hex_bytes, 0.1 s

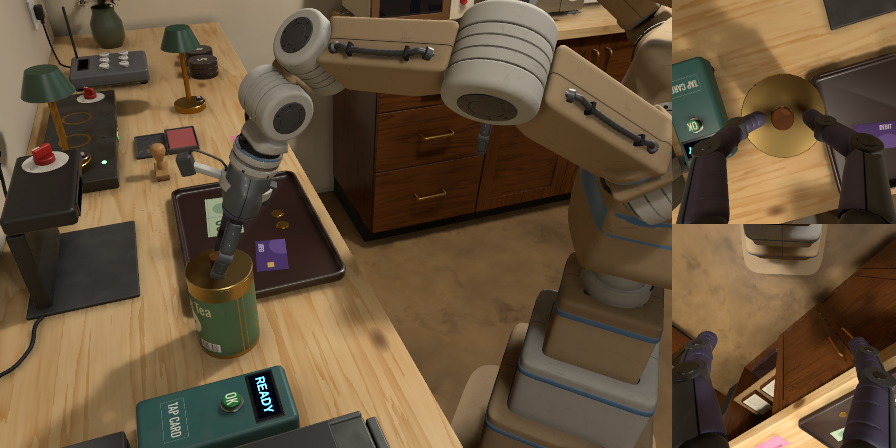R 283 450 918, 0 100 0, -44 0 -90, 126, tips 0 -74 146, 0 74 147. L -158 471 579, -38 92 -3, -8 0 100, 36, tips 0 27 146, 0 -26 147. Camera 622, 0 58 81, 100 0 0

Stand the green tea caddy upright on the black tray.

8008008008008008000008008008008008008008008007F77DB8558474B480088380180077C801
